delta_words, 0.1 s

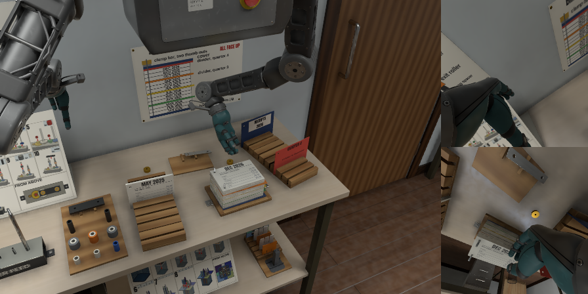R 41 782 1003, 41 9 -91, 16 97 17, 13, tips 15 33 124, 24 61 126, 6 61 125, -10 41 66. L -463 620 955, 0 100 0, 39 0 -92, 96, tips 15 12 123, 21 -106 124, 4 -106 125, -13 -107 122. Base. Camera 915, 0 61 79, 100 0 0

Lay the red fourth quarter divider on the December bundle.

R left 1 up 5 away 1 tipaway 3 ccw 1 tipleft 2 close 3t500503499i500497499m500499499r500500500 L right 0 B500500500
